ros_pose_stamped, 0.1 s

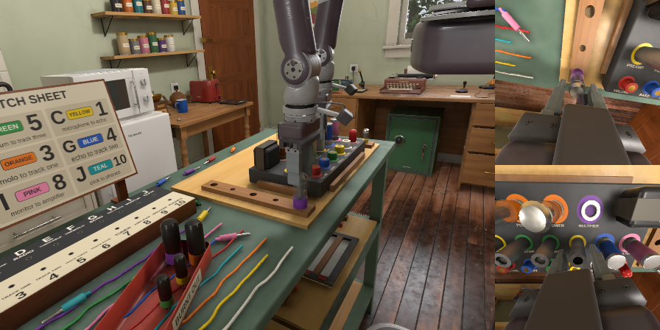R 401 -99 110, 0 0 -100, 20 -98 0, 46. L 323 198 102, 0 0 -100, 0 -100 0, 44. Base. Camera 48 767 372, 55 -75 -36, -82 -57 -6
right_pose: {position: {x: 0.4009, y: -0.0993, z: 0.1096}, orientation: {x: 0.995, y: 0.100, z: -0.002, w: 0.000}}
right_gripper: {position: 0.0459}
left_pose: {position: {x: 0.3233, y: 0.1980, z: 0.1019}, orientation: {x: -1.000, y: 0.000, z: -0.002, w: 0.001}}
left_gripper: {position: 0.0444}
base: {forward: 0.0000, left: 0.0000, turn_left: 0.000}

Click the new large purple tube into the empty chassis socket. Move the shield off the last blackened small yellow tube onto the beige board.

right_pose: {position: {x: 0.4009, y: -0.0999, z: 0.1002}, orientation: {x: 0.995, y: 0.100, z: 0.000, w: 0.000}}
left_pose: {position: {x: 0.3229, y: 0.1980, z: 0.0928}, orientation: {x: -1.000, y: 0.000, z: -0.004, w: 0.001}}
